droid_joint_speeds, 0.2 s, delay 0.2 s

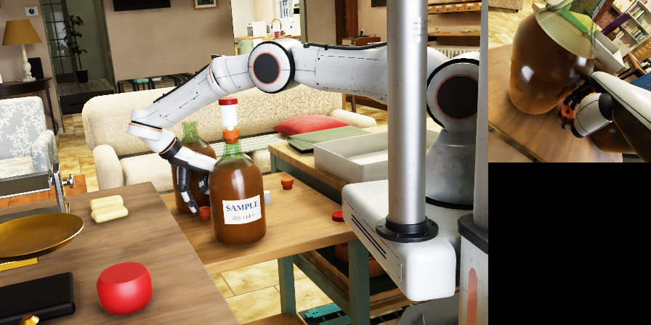R joints -50 75 40 -64 104 96, 600 456 40, 1 0 -100, 34 -94 0, 28, tips 22 44 176, 34 94 178, 9 93 177, -14 59 81, -31 59 73. Torso joints 560. Base. Camera -729 451 531, 96 -9 -27, -11 -99 -8

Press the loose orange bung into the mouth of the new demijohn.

[0.00, -0.23, 0.09, -0.07, 0.16, -0.15, 0.90, 0.000, 0.000, 0.000, 0.000, 0.000, 0.000, 0.000, 0.000, 0.000, 0.000, 0.000, 0.000, 0.000, 0.000, 0.000, 0.000, 0.000, 0.000, 0.00]
